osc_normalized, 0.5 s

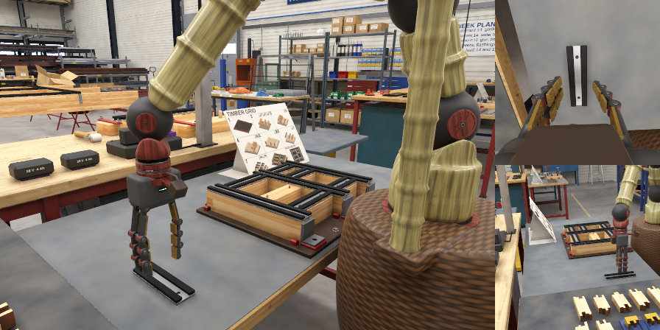R 316 484 65, 0 0 -100, 20 -98 0, 63. Base. Camera -300 708 436, 78 -56 -27, -58 -81 0

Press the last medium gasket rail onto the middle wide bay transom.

[0.004, -0.008, -0.192, -0.001, 0.001, 0.014, 0.04, 0.000, 0.000, 0.000]
